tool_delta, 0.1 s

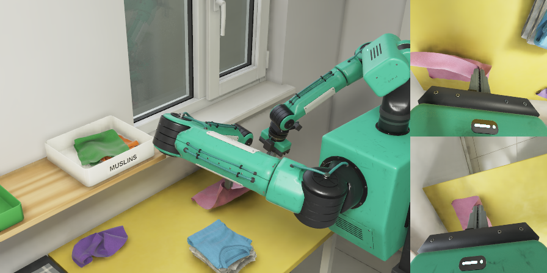R 237 1013 1606, -15 97 17, 65 22 -72, 1. L 80 1013 1458, -13 98 14, -75 0 -66, 2. Base. Camera 1907, 0 49 87, 100 0 0

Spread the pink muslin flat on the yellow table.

R502520510502500500502 L521499510499498500498 B500500500
